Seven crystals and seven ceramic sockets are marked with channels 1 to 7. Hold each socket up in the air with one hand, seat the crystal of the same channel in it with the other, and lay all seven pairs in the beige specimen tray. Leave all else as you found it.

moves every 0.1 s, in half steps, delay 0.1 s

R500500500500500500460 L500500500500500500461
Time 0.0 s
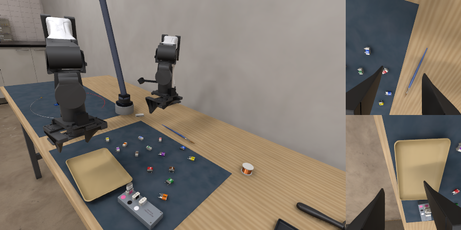C524 R435582367500600501567499574075 L490582443499600499567501575075

R505502498500496500460 L500500496498504499500
R514504498501490498466 L499502488496512500500
R529506497500482496500 L497506479492522498500
R541508494498476495500 L497508470487530498500
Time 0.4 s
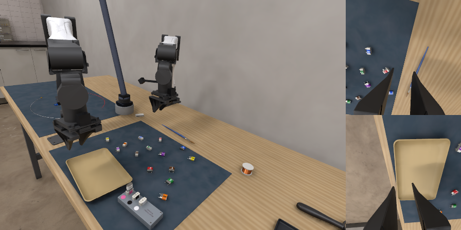C524 R437582367501600502563498578032 L490582441499600497571502570036

R549512491499472493500 L497510462486536497500
R554514491499470493500 L498510459484540496500
R556514490499468493500 L498512456484542496500
R558512491499466493500 L499512457484542496500
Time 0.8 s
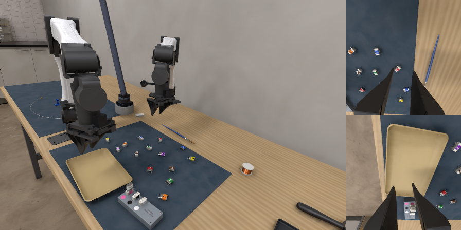C524 R445584365504600501549497587032 L489583435499599489585507553036

R558512491500466491500 L498514456484542496500
R555514492500468491500 L495514457484540496500
R555514492499468493500 L495514457483540498500
R555514492499466493500 L495514457483542498500
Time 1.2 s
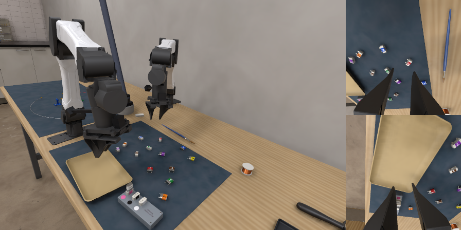C524 R456587364508600503527495596032 L488586427497598478596509525036

R555514492499466493500 L494514459483542498500
R553516493500468491500 L494512459483542498500
R555516492500468491500 L492512458483542498500
R555516492499468493500 L492514458485542499500
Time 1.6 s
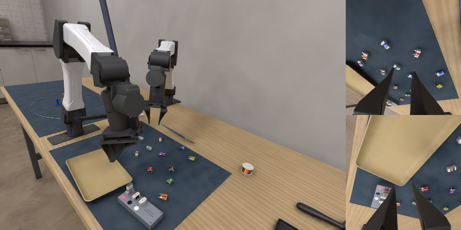C524 R466589362512599505506494600032 L488588419491595469600509498036

R556516490499466493500 L490514457485542499500
R555516492500466491500 L491516455483542498500
R558516491500466491500 L493518456481542497500
R558514491500468491500 L491520455483542498500
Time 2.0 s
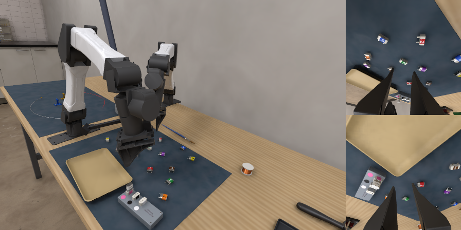C524 R476592361514599508484494598032 L487591411483591463595505471036

R553512493499470493500 L490520461486538497500
R546510494499474493500 L489522470487532498500
R533508497500480496500 L493520479489524499500
R524506497500488496500 L494520486494518499500
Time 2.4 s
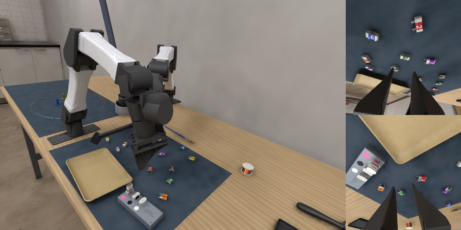C524 R484594360516598510467495594032 L485595406477589460587501451036

R514504498501492498500 L496516491
hold
hold
L496502498499502502500
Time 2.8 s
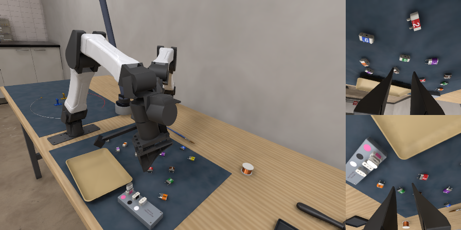C524 R486594359517598511464496593032 L485596405475588460585500448036

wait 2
L493506501502502501500
L487510504504502502500
L485518508504504504500
L483526507506504505500
